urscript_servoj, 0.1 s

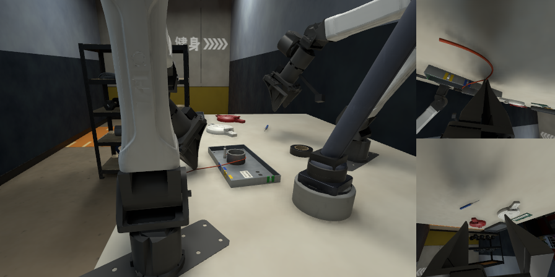R joints 0 -26 130 41 87 -10, 320 -301 116, 58 4 -82, -16 98 -6, 75. L joints 27 -7 141 24 53 -50, 261 115 15, 0 -67 -74, 99 8 -7, 2. Camera -164 385 241, 77 -57 -30, -60 -80 0
servoj([-0.0066, -0.4621, 2.2753, 0.7145, 1.5236, -0.1747]) # right
rq_move(0) # right
servoj([0.4653, -0.1308, 2.4678, 0.4257, 0.9292, -0.8734]) # left
rq_move(248) # left

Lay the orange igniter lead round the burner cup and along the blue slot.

servoj([0.4531, -0.1505, 2.4891, 0.4271, 0.9172, -0.8883]) # left
rq_move(249) # left
